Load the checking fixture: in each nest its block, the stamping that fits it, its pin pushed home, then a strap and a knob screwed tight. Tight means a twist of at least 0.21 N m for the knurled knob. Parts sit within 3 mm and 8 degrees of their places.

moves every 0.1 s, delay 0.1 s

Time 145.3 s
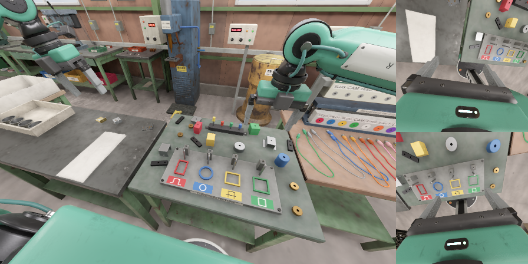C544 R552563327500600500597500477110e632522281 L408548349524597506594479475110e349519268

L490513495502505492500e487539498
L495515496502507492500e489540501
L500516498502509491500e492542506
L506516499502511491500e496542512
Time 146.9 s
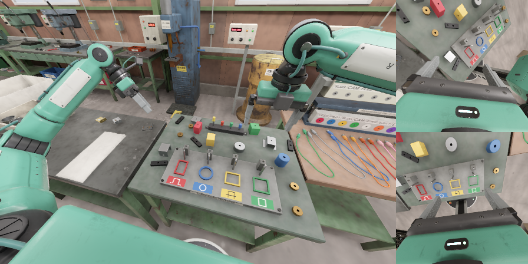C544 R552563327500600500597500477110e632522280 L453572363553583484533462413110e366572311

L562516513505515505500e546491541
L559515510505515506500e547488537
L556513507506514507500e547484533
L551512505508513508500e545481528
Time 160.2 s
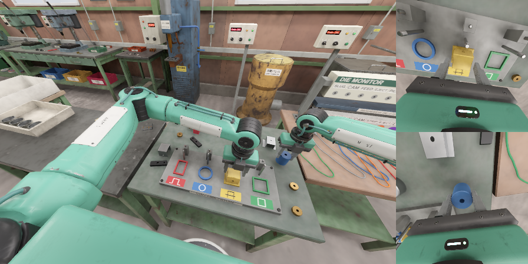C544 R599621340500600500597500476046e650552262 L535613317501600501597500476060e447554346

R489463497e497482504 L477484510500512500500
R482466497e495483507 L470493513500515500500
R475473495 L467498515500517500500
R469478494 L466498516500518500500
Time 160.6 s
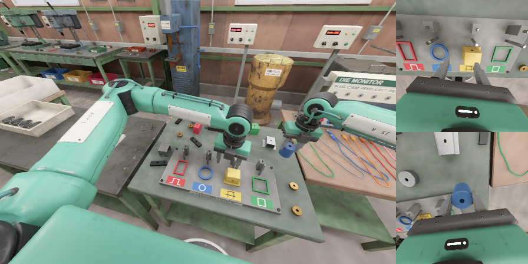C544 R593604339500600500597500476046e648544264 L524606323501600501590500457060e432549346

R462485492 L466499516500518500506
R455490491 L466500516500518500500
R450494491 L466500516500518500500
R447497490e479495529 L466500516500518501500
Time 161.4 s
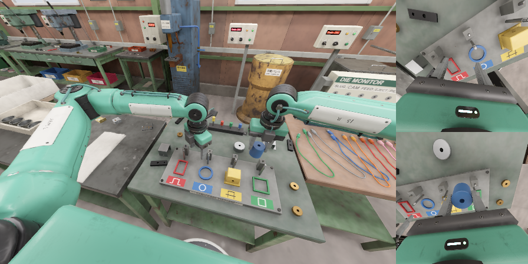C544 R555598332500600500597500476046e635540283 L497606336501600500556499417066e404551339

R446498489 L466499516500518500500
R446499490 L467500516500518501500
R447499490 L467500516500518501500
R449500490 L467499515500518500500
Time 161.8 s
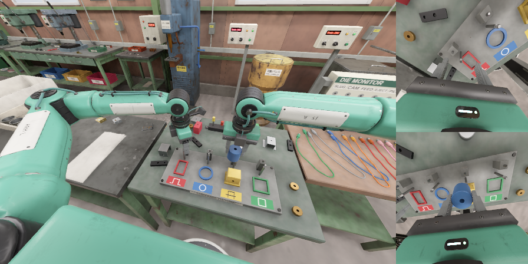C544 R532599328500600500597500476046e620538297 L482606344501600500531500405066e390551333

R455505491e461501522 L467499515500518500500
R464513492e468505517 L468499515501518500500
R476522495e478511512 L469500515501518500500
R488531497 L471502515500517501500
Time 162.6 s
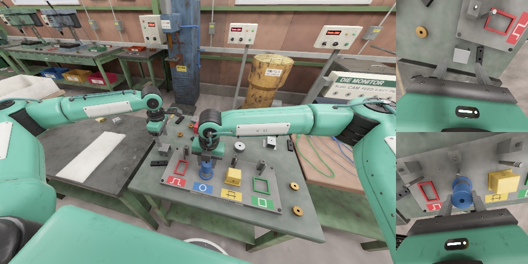C544 R508614324500600500597500476046e600545309 L457611356500600500483500401066e372553319

L500514499
L501506499
hold
hold
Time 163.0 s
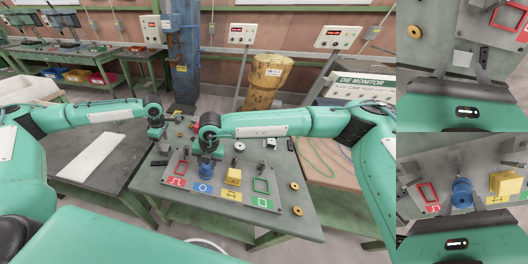C544 R508616324500600500597501476046e600546309 L456619357500600500482500402066e372556319

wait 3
R502499498 L502498498
hold
L502498499
hold
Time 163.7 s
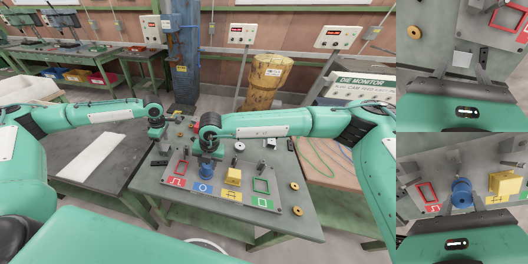C544 R509616323500600500597501476046e600546309 L457619357500600500482500402066e372556319

hold
R500500499 L500507499
R500502499 L500514499
R500504499 L500518499
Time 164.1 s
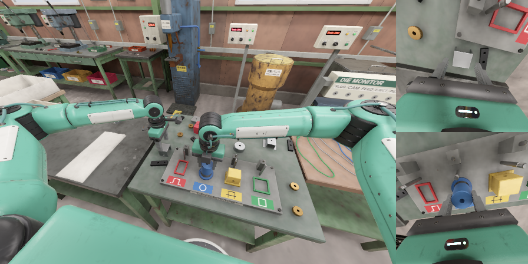C544 R508616324500600500597500476046e600546309 L457620357500600500482500402066e372557319

R500506499 L501519499
R500509499 L501514498
R501510499 L501508499500500500460
R501507498 L500503499500500500460
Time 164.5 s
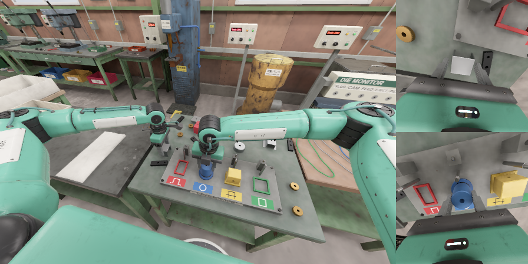C544 R508620324500600500597500476046e599548309 L457628357500600500482500402066e372560319

R501504499 L500500499500500500460
R500501499 L500499499500500500490
L500499499500500500490
L500499499500500500490
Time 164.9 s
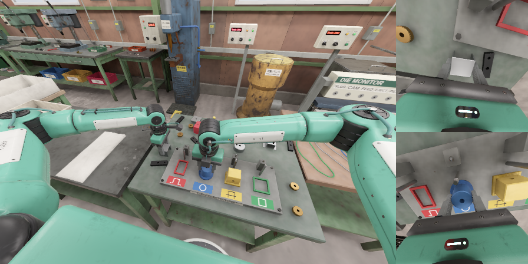C544 R508622324500600500597500476046e599550309 L457629357500600500482500402050e372560319

hold
L501499499
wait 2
R501499499501500500510
hold
R501499499500500500500
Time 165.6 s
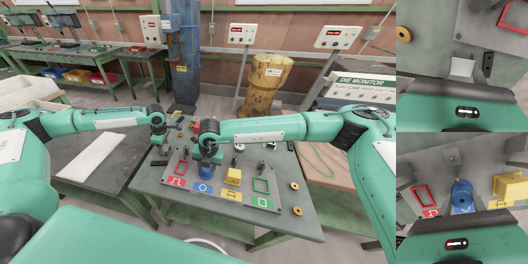C544 R508622324500600501597501476056e599550309 L457629357500600500482500402050e373560319

hold
R500496499 L501497499
R500489499 L501492499
R502479499 L500483499
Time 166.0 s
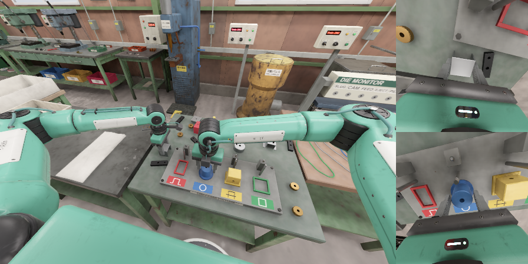C544 R508621324500600500597500476056e599550309 L457628357500600499482499402050e373560319

R504470500 L500474498e501488501
R509469505 L502467498
R516475513500499500500 L504463497
R524486521500498500500 L509463495
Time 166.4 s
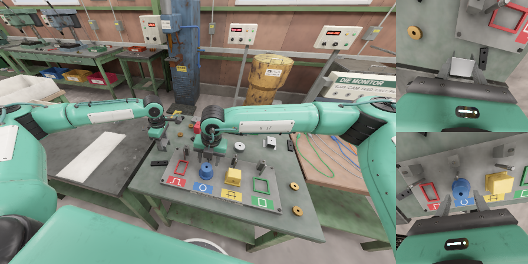C544 R511610326500600501597501476056e601544308 L457617357501600500482500402050e372556319

R531494529500498500500 L514467493500501501500
R536500533500498500508 L519473490
R538502535500498500500e519503490 L525478487
R539502535500498500500e516502491 L530483484
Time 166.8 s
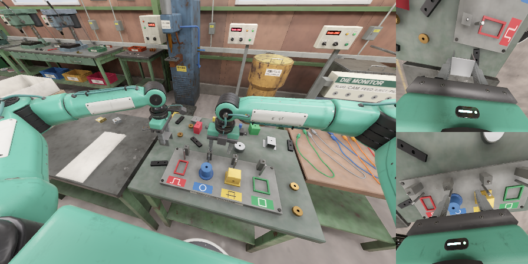C544 R524608339499600500598501479064e610543304 L463604353500600500481500402050e375551322

R538502535501498500500 L536488481500501500500
R538503535501498500500 L541493478e532495522
R539503535500498500500 L545497477500501500500e537494523
R539502535500498499500 L547498476e541497523
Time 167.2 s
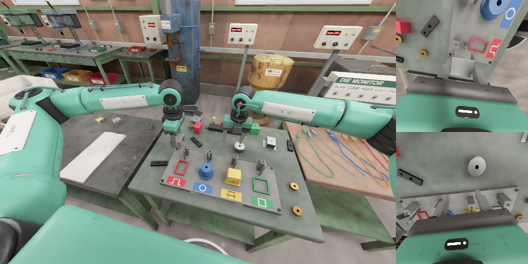C544 R541609355499600500598501483064e616545300 L480600345499600500480500402050e386549330

R538502535501498499500 L547498475500501499500e543498521
R537502535501498500500 L547498475500501499500e545496519
R537503534501498500500 L547499475
R538502535501498500500 L547499475500501500500
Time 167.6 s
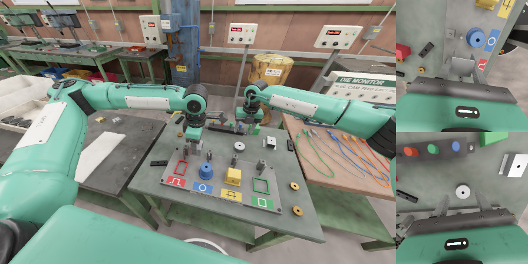C544 R560611373500600500599500486064e617547299 L503599334500600500479500402050e411546341

R537502535501498500500 L546499476
R537502535501497500500 L546498476500501500500
R537502535 L546498476500502499500
R531505530501498499500 L544501476e548500503
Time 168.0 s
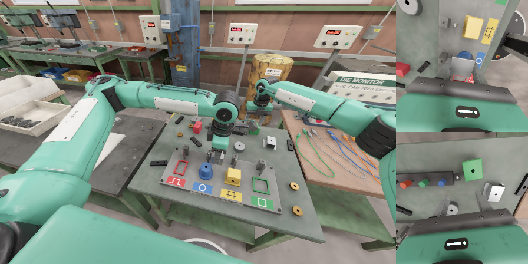C544 R577612389499600500599501490064e612550302 L523599323500600500477500403050e434546345

R522512521 L539505479e545501500
R512512512 L528511484e533506499
R503506505 L513518492e517511499
L502516498
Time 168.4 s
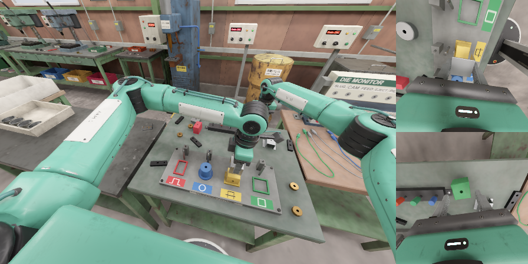C544 R583617395500600500600500491064e608553305 L536603317500600500476500403050e447546345

L498507499
hold
hold
hold
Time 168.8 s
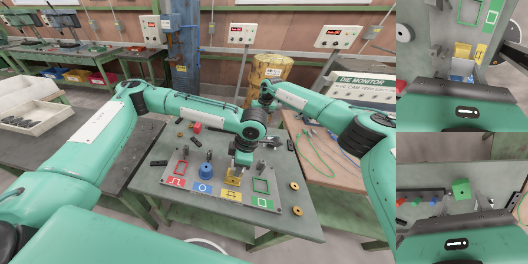C544 R583616396500600501600500491064e608553305 L536607317500600500476500403050e448549346

hold
hold
R498498499 L498499500
hold
hold
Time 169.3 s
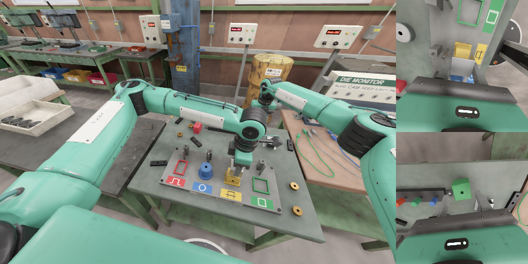C544 R583616396500600501600500491064e607553305 L536607317500600500476500403050e448549345

R499499499 L499499499
hold
R499500499
R499505498500499500500 L499500499
R500511498 L499502499
R500516498500499500500 L500505499
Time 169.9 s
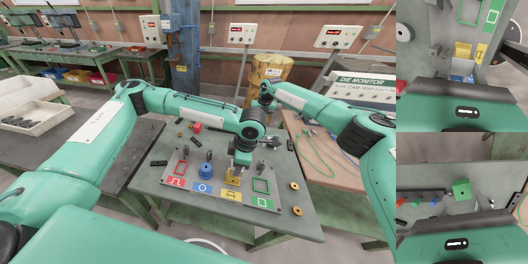C544 R583617396500600501600500491064e607554305 L536607317500600500476500403050e448549346

R499518498 L500507499
R499516498 L500510499
R500513499 L499512499
R499508499 L499514499
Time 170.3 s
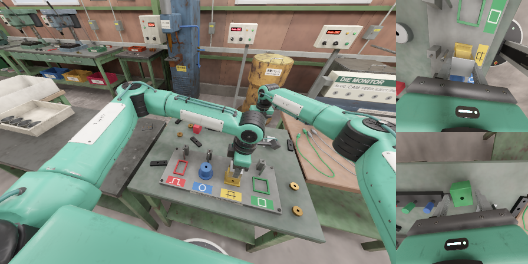C544 R583625395500600500600500492064e607557305 L536611317500600500476500403050e448551346

R499504499500500500460 L499514499
R499501498500500500460 L499513499
R499500498500500500460 L499512499
R500499499500500500490 L500509499
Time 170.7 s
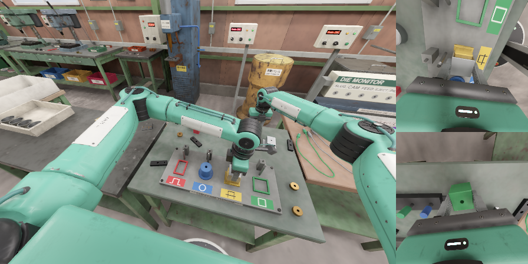C544 R583628395500600500600500492048e607559305 L536617317500600500476500403050e448555346

R500499499500500500490 L500505499
R499499499500500500490
hold
hold
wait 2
